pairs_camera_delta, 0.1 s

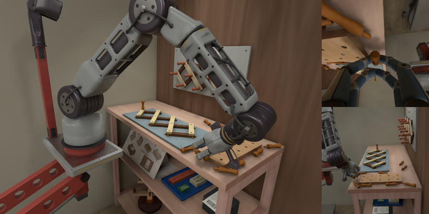R 144 155 646, -33 48 81, -89 13 -44, 8, tips 18 -12 146, 18 12 146, -18 7 144, -18 -6 144. Base. Camera 371, 2 -96 -28

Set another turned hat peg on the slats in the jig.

position x=-9 y=-22 z=+24 rotation rx=+3.2 ry=-5.3 rz=-8.3 grip=-8 thumb thumb_x=+0 thumb_y=+5 thumb_z=-2 index index_x=+0 index_y=-8 index_z=-3 middle middle_x=+0 middle_y=-2 middle_z=-1 ring ring_x=+0 ring_y=+2 ring_z=-1 | base forward=+0 left=+0 turn_left=+0.0
